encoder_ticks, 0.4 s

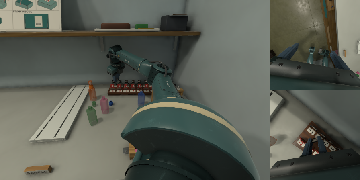R joints 85 75 -71 57 -110 82 -8, 467 -701 89, 24 -29 -93, -24 -94 23, 19. L joints 129 25 -114 69 124 -98 39, 520 169 247, 0 0 -100, 0 -100 0, 110. Torso joints 253. Base. Head -67 29. Camera 65 -83 407, 34 -80 -49, -92 -39 0
3020,2907,1238,2699,796,2985,1961,19,3514,2331,754,2833,3462,935,2493,110,253,0,0,2048,1288,2380

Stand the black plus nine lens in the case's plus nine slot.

2975,3065,1246,2796,832,2995,2081,16,3515,2331,754,2833,3462,935,2493,110,253,0,0,2048,1288,2380
